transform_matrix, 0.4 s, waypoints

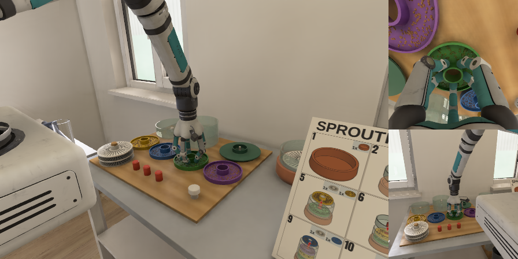R 617 189 31, 0 0 -100, 0 100 0, 37, tips 0 -26 147, 24 -8 147, 16 21 147, -16 22 147, -26 -8 147. Base. Camera 81 -346 434, 67 64 -36, 67 -74 -6
matrix: -1.000 -0.002 -0.002 0.617 -0.002 1.000 -0.001 0.189 0.002 -0.001 -1.000 0.031; gripper: 0.037; thumb: 0.000 -0.026 0.147; index: 0.024 -0.008 0.147; middle: 0.016 0.021 0.147; ring: -0.016 0.022 0.147; little: -0.026 -0.008 0.147
base: 0.000 0.000 0.000

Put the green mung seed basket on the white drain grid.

matrix: -1.000 -0.002 -0.002 0.631 -0.002 1.000 0.001 0.161 0.002 0.001 -1.000 0.080; gripper: 0.021; thumb: 0.000 -0.013 0.141; index: 0.009 -0.003 0.139; middle: 0.005 0.007 0.138; ring: -0.005 0.008 0.139; little: -0.008 -0.003 0.139
